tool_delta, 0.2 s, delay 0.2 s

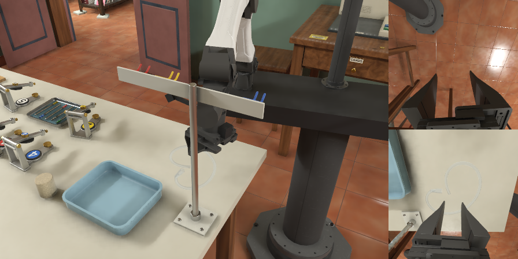R -8 575 735, -10 99 -3, 64 9 76, 38. L 624 557 581, 2 100 2, 95 -1 -32, 75. Camera 1437, -1 57 82, 100 2 0

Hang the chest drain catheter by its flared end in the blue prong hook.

R505474511504504446500
